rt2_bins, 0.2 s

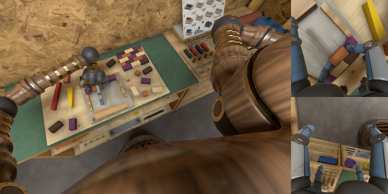R 70 -748 227, 0 0 -100, 46 89 0, 195, tips 0 -110 179, 109 0 179, 0 109 179, -109 0 179. L 617 134 71, -2 25 -97, -6 97 25, 76, tips 0 44 176, 146 0 158, 0 -52 179, -145 0 159. Base. Camera 91 -27 836, 39 -15 -91, -37 -93 0

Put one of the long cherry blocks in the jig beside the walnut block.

0 128 128 128 128 128 128 0 128 128 128 128 128 128 128 128 128 128 128 128 128 128 128 128 128 128 125 128 131 128 129 128 128 128 128 128 127 128 127 128 128 128
